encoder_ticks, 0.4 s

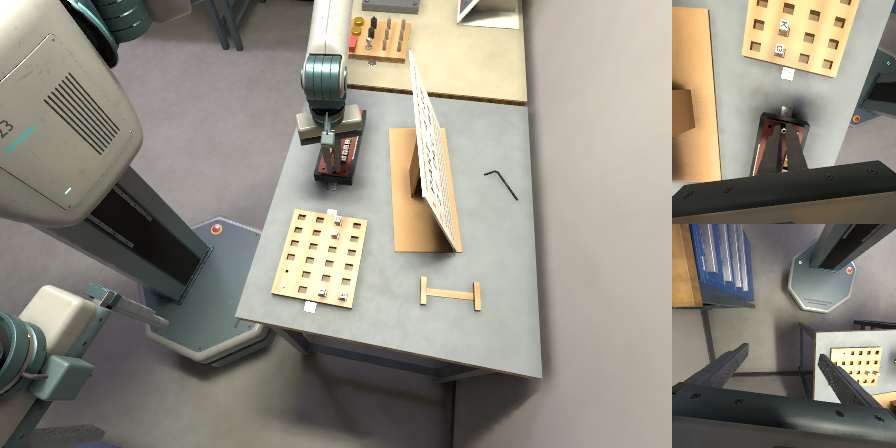R joints 101 57 -77 138 -69 100 -97, 393 -261 1074, 0 0 -100, 0 100 0, 128. L joints 86 57 -102 130 78 -80 -164, 450 273 851, 0 0 -100, -85 -52 0, 8. Torso joints 688. Base. Camera 677 -181 1540, -21 40 -89, 93 37 -5
3200,2702,1177,3619,1266,3191,947,128,3023,2698,890,3529,2937,1138,178,8,688,0,0,2048

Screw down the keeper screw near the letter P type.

3199,2703,1177,3619,1266,3191,947,128,3022,2699,890,3530,2935,1141,172,0,688,0,0,2048
